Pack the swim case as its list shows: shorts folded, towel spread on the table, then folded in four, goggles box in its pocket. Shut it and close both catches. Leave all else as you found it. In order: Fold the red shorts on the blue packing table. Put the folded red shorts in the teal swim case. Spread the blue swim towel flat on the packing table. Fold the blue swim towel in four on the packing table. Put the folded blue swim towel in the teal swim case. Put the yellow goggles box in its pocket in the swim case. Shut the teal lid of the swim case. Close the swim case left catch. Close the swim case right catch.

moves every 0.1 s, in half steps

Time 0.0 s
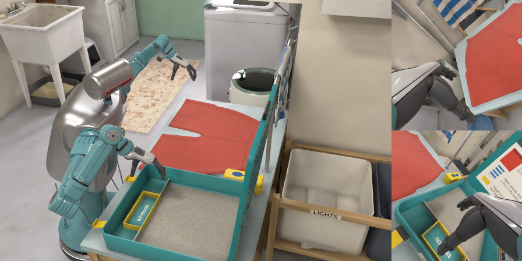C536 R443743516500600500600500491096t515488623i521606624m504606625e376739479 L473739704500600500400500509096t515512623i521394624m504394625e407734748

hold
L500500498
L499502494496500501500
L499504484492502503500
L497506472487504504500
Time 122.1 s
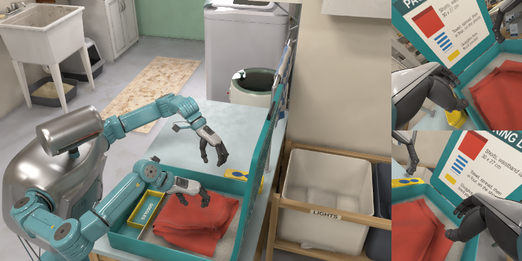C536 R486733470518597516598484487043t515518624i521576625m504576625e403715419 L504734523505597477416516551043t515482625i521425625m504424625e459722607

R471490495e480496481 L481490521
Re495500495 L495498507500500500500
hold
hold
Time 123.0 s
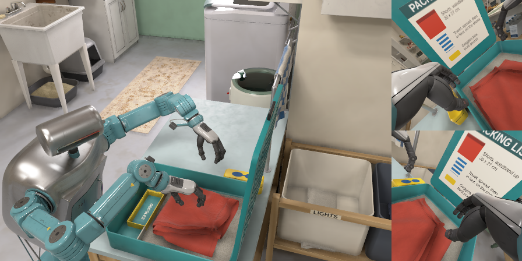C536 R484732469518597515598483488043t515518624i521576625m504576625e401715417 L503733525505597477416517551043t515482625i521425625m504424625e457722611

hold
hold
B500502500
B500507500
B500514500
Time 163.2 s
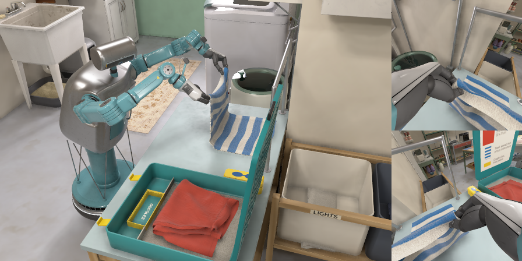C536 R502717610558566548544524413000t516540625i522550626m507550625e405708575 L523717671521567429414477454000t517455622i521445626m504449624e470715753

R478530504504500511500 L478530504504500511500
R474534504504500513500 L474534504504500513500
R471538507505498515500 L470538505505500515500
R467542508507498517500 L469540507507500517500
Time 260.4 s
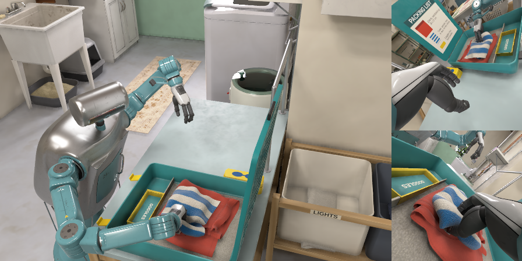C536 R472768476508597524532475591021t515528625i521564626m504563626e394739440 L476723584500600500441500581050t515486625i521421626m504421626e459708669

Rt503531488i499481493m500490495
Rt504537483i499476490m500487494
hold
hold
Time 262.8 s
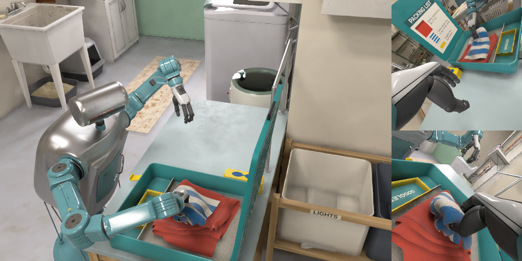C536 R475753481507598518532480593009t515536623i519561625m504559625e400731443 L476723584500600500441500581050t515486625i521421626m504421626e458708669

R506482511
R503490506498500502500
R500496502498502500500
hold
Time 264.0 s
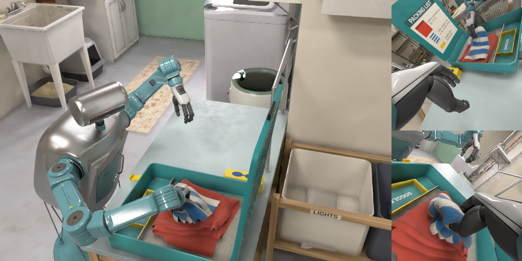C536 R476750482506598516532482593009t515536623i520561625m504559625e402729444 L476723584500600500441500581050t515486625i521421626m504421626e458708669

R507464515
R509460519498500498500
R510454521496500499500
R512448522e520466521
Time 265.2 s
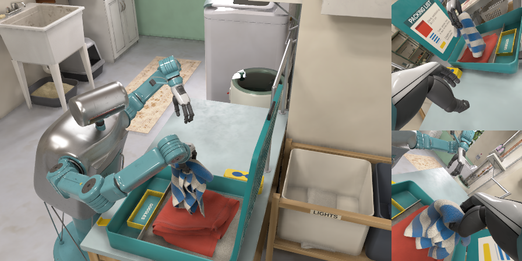C536 R483717496510599511532486594009t515536623i520561625m504559625e415709460 L476723584500600500441500581050t515486625i521421626m504421626e459708669

R512446524499500496500
R512448522499500496500
R512452520
R509456519497502496500
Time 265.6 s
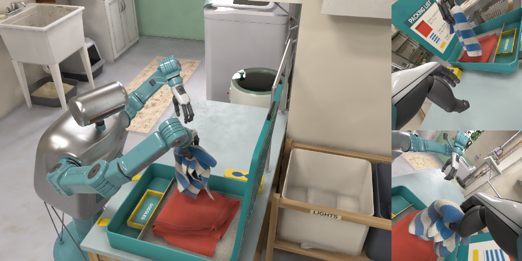C536 R486706501512599511532486594009t515536623i520561625m504559625e419702469 L476723584500600500441500581050t515486625i521421626m504421626e459708669

R509464517
R506470513
R503482508
R502492502500500498500
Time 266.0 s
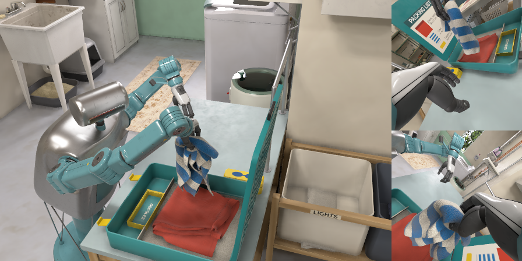C536 R487699504514599510532486594009t515536623i520561625m504559625e421698477 L476723584500600500441500581050t515486625i521421626m504421626e459708669

hold
R500502500
hold
hold
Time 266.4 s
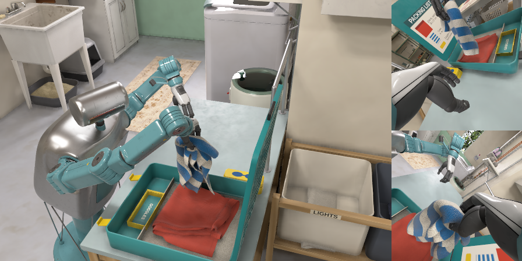C536 R487699504514598510532486594009t515536623i520561625m504559625e421698477 L476723584500600500441500581050t515486625i521421626m504421626e459708669

hold
hold
hold
hold
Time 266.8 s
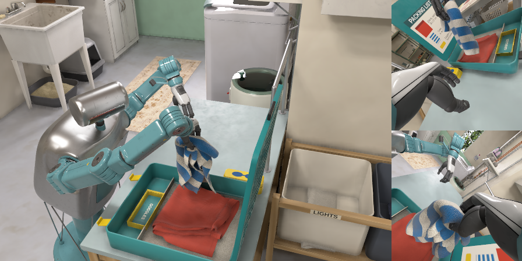C536 R487699504514598510532486594009t515536623i520561625m504559625e421698477 L476723584500600500441500581050t515486625i521421626m504421626e458708669

hold
hold
hold
hold
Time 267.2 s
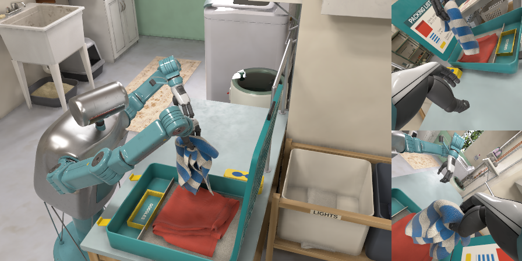C536 R487700504514598510532486594009t515536623i520561625m504559625e421698477 L476723584500600500441500581050t515486625i521421626m504421626e458708669

hold
hold
hold
hold
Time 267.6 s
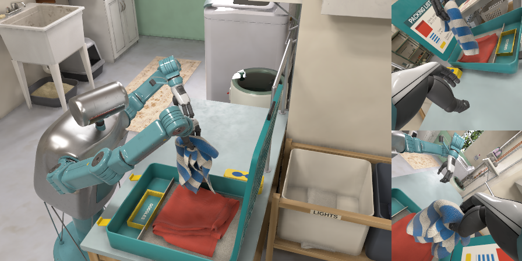C536 R487699504514598510532486594009t515536623i520561625m504559625e421698477 L476723584500600500441500581050t515486625i521421626m504421626e458708669

hold
hold
hold
hold
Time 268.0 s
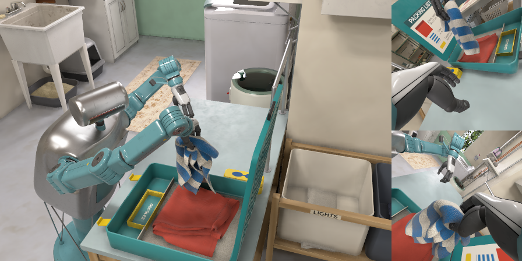C536 R487699504514598510532486594009t515536623i520561625m504559625e421698477 L476723584500600500441500581050t515486625i521421626m504421626e458708669

hold
hold
hold
hold
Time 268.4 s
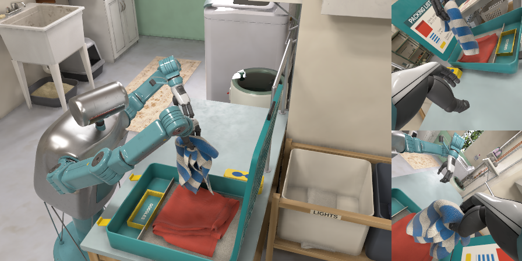C536 R487699504514598510532486594009t515536623i520561625m504559625e421698477 L476723584500600500441500581050t515486625i521421626m504421626e458708669

hold
hold
hold
hold
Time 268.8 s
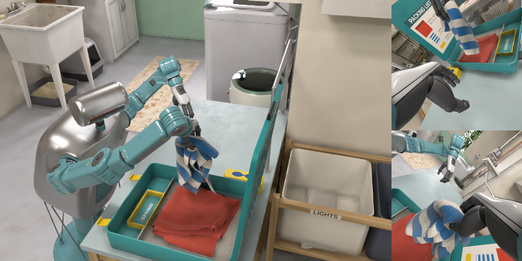C536 R487699504514598510532486594009t515536623i520561625m504559625e421698477 L476723584500600500441500581050t515486625i521421626m504421626e458708669

hold
R491490497500502500500
R481480495500504500500
R472472493500508498500e471486475
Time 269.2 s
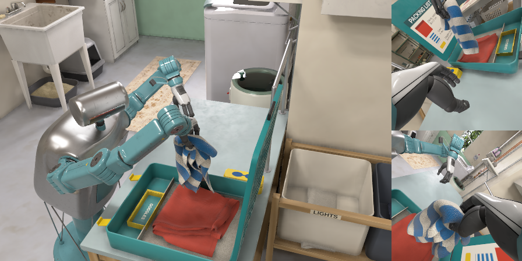C536 R486698503514598510533486593009t515536623i520561625m504559625e419697475 L476723584500600500441500581050t515486625i521421626m504421626e459708669

R468470493500510498500
R466468492500510498500
R468468493500508498500
R473472495500508498500
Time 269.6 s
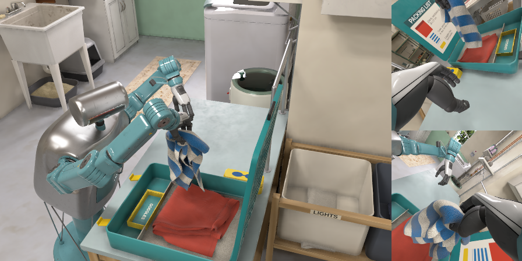C536 R479691502517598509539485591009t514536623i520560625m504559625e413694470 L476723584500600500441500581050t515486625i521421626m504421626e458708669

R477478496500506500500
R485486496
hold
hold
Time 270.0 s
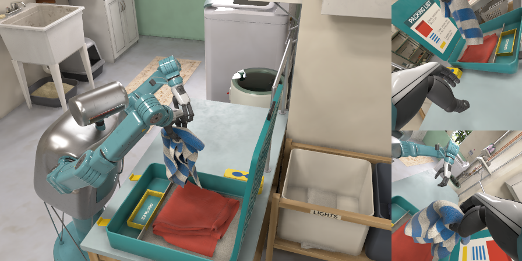C536 R476688501517598508541485590009t514536623i520560625m504559625e411693469 L476723584500600500441500581050t515486625i521421626m504421626e458708669

hold
R500500500500502500500
B500506502
B501516504
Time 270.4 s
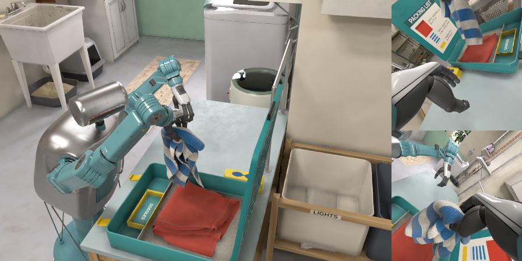C536 R476688501517598509542485590009t514536623i520560625m504559625e411693470 L476723585500600500441500581050t515486625i521421626m504421626e459708670

B501526507
B501536510
B501545513
B502552515
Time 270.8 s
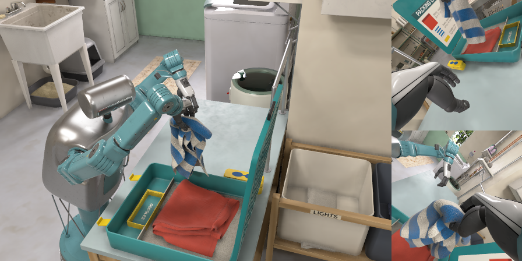C536 R484688519517598509539485591009t514536623i520560625m504559625e420693486 L481723603500600500439500579050t515486625i521421626m504421626e461708687

B502557516
B502562517
B502565518
B502566519
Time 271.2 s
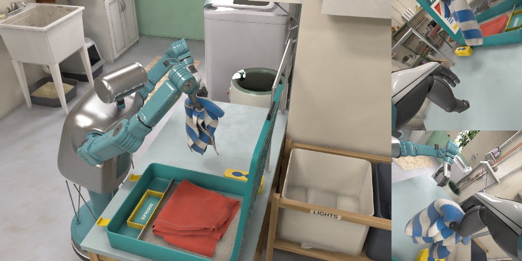C536 R496688553516598510534485593009t515536623i520561625m504559625e434693515 L489723636500600500435500576050t515486625i521421626m504421626e465708718

B502565519
B502563518
B501559517
B501554515
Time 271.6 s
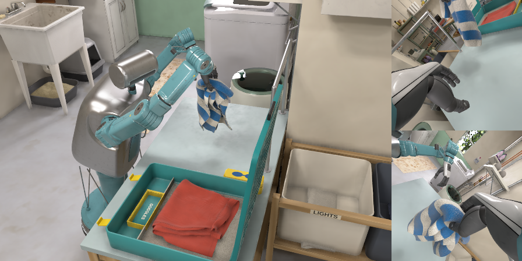C536 R508688588516598510529485595009t515536623i520561625m504559625e447693546 L496723670500600500430500572050t515486625i521421626m504421626e467708751

B502548513
B502540511
B501531509
B500521506
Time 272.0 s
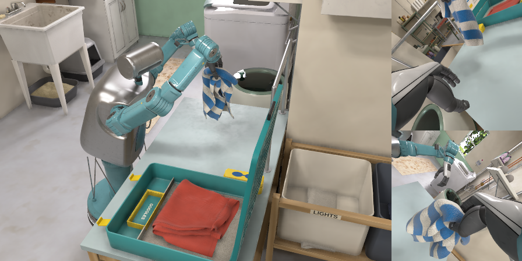C536 R514688611515598511526485596009t515536623i520561625m504559625e455693567 L499723693500600499428500569050t515486625i521421626m504421626e467708773

B500511503
hold
hold
hold
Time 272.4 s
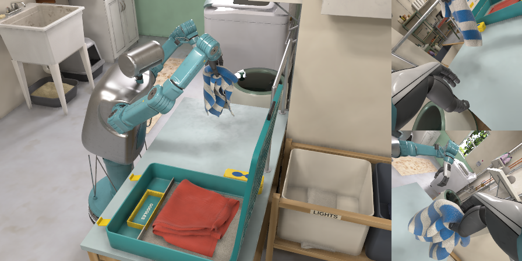C536 R514688614515598511525485596009t516536623i520561625m504559625e456693570 L499723696500600500428500569050t515486625i521421626m504421626e467708776

hold
hold
hold
hold
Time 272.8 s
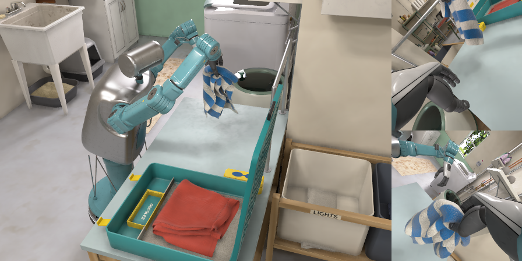C536 R514688614515598511525485596009t516536623i520561625m504559625e456693570 L499723696500600500428500569050t515486625i521421626m504421626e467708776

hold
hold
hold
hold
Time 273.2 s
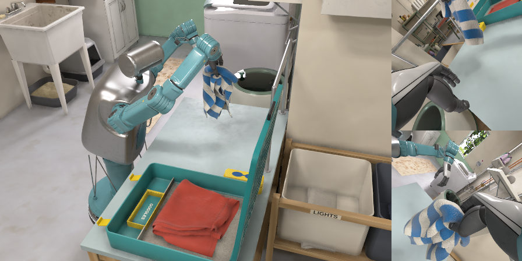C536 R514688614515598511525485596009t516536623i520561625m504559625e456693570 L499723696500600500428500569050t515486625i521421626m504421626e467708776

hold
hold
hold
hold
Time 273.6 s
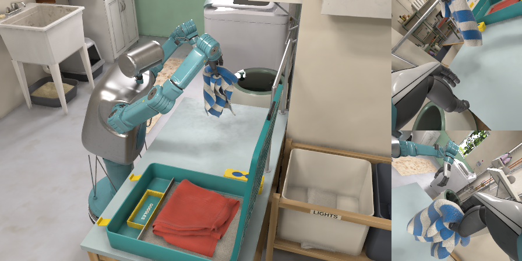C536 R514688614515598511525485596009t516536623i520561625m504559625e456693570 L499723696500600500428500569050t515486625i521421626m504421626e467708776

hold
hold
hold
hold
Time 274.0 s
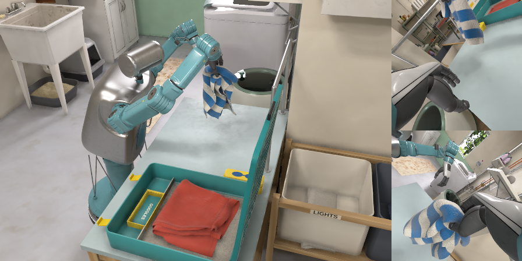C536 R514688614515598511525485596009t516536623i520561625m504559625e456693570 L499723696500600500428500569050t515486625i521421626m504421626e467708776

hold
hold
hold
hold
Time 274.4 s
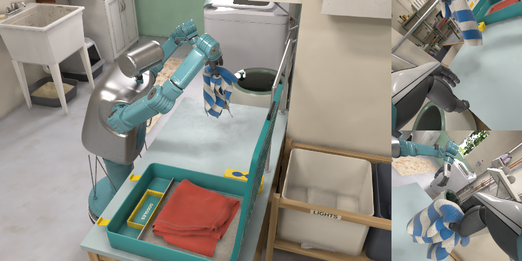C536 R514688614515598511525485596009t516536623i520561625m504559625e456693570 L499723696500600500428500569050t515486625i521421626m504421626e467708776

hold
hold
hold
hold
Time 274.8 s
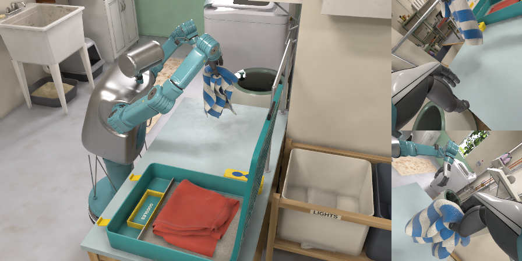C536 R514688614515598511525485596009t516536623i520561625m504559625e456693570 L499723696500600500428500569050t515486625i521421626m504421626e467708776

hold
hold
hold
hold
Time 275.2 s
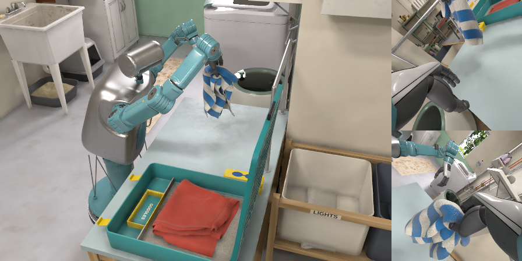C536 R514688614515598511525485596009t516536623i520561625m504559625e456693570 L499723696500600500428500569050t515486625i521421626m504421626e467708776

hold
hold
hold
hold
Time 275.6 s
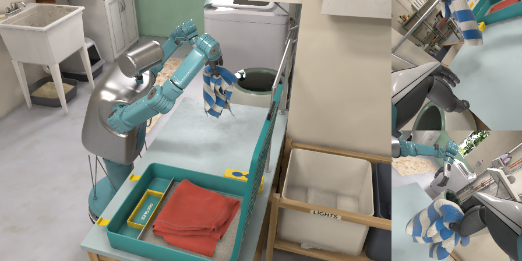C536 R514688614515598511525485596009t516536623i520561625m504559625e456693570 L499723696500600500428500569050t515486625i521421626m504421626e467708776

hold
R494516489498500500500
R490532477496500503500
R489542469497502505500
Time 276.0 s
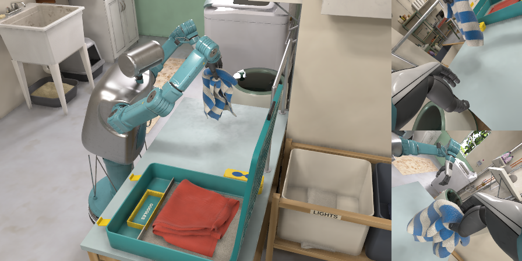C536 R513691612515598510525487596009t516536623i520561625m504559625e455696566 L499723696500600500428500569050t515486625i521421626m504421626e467708776

R489546471497502505500
R487550474495502505500t504532485
R490552475493500505500
R491554481493500505500m501488495e486524468
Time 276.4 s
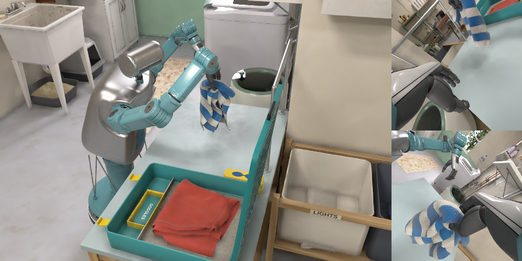C536 R511702606512599506527491596009t515536623i520561625m504559625e453702558 L499723696500600500428500569050t515486625i521421626m504421626e467708776

R494554487493502505500i500476490e487522472
R494554491493502507500e490520477
R497554494493502507500
R500552498493502507500t503533484
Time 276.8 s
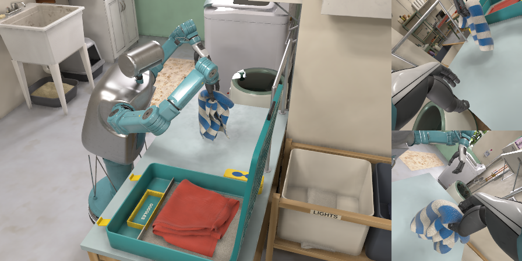C536 R510714603508600501529497596008t517536624i524559625m505559625e451707552 L499723696500600500428500569050t515486625i521421626m504421626e467708776

R503550504493502507500
R508544521495502507500
R515540542495502507500
R521538563495504507500
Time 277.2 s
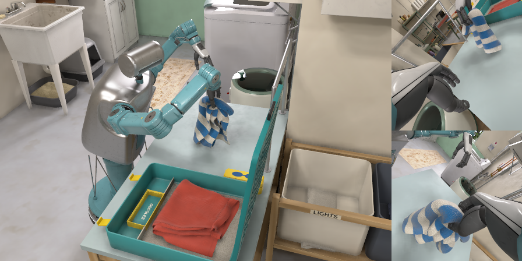C536 R511723607502600497530502595008t517536624i524559625m505559625e453710553 L499723696500600500428500569050t515486625i521421626m504421626e467708776

R527538573495504507500
R524540571495502507500e534496543
R523546563495502505500
R520548557494502503500
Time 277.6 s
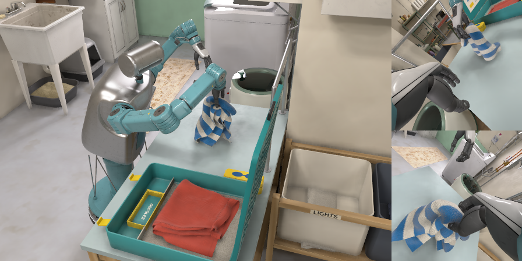C536 R516732622498600494532507594008t517535624i524559625m505558625e461710561 L499723696500600500428500569050t515486625i521421626m504421626e467708776

R520552555492500501500
R519552553492500501500
R517554552492500501500
R517552550494500503500
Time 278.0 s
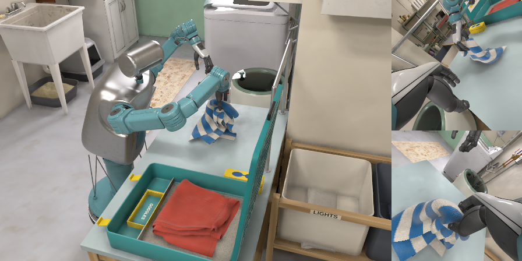C536 R520743633496599488533512594008t517535624i524559625m505558625e467713569 L499723696500600500428500569050t515486625i521421626m504421626e467708776

R516550548494498503500m499488495e523508541
R516548548494500501500
R514546546492500501500
R516544544
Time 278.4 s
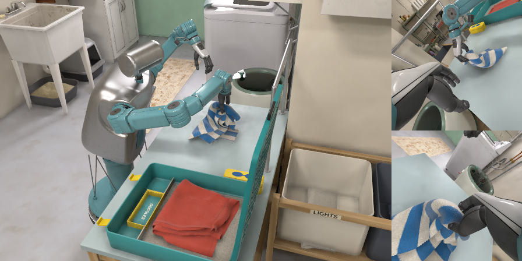C536 R523754643494598484532517593008t517535624i524559625m504558625e472715578 L499723696500600500428500569050t515486625i521421626m504421626e467708776

R515542542494500501500t503534483m501488494
R513540538494500501500
R512536536494500501500
R512532534496500501500
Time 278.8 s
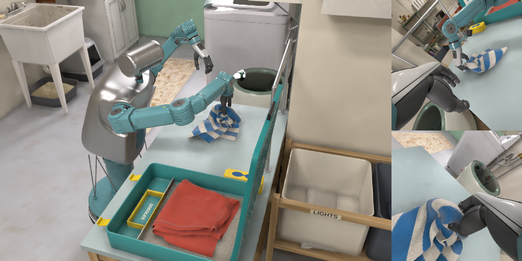C536 R526762651493598480532521592008t517535624i525558625m505557625e476718587 L499723696500600500428500569050t515486625i521421626m504421626e467708776

R511532531496500501500
R509528527496500501500
R508522523496500501500
R505514515
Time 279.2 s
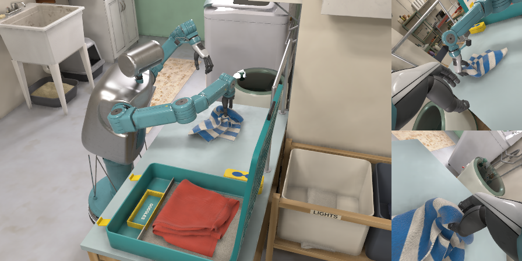C536 R528768657492597478532524592008t517535624i525558625m505557625e478721594 L499723696500600500428500569050t515486625i521421626m504421626e467708776

hold
hold
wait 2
Rt502532485i495480491m500490495
Rt500518494i496489496m500496498
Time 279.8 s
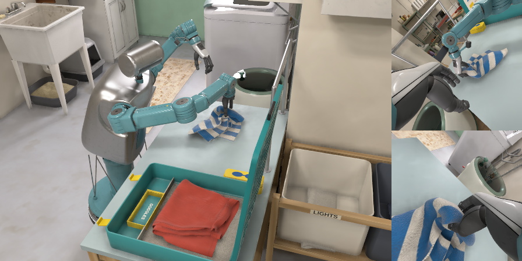C536 R528769658492597477532524592008t516535624i523559625m505558625e478722595 L499723696500600500428500569050t515486625i521421626m504421626e467708776

Rt499502499i497499499m500502500
Rt500496501i501503500m500504500
Rt500496501m500503500
Rm500502500
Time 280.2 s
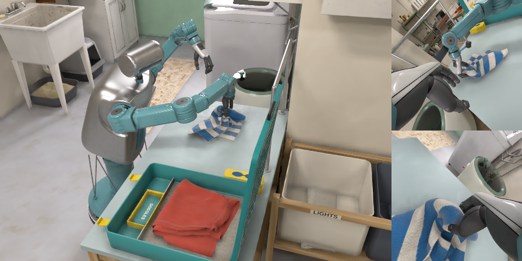C536 R528769658492597477532524592017t514531625i521563626m504562625e478722595 L499723696500600500428500569050t515486625i521421626m504421626e467708776

R500500502t501495500i500502500m500504500
R501500504i500503499m500504499
R503500506t501494499i499504499m500505499
R503500506t501495499i499505499m500503500
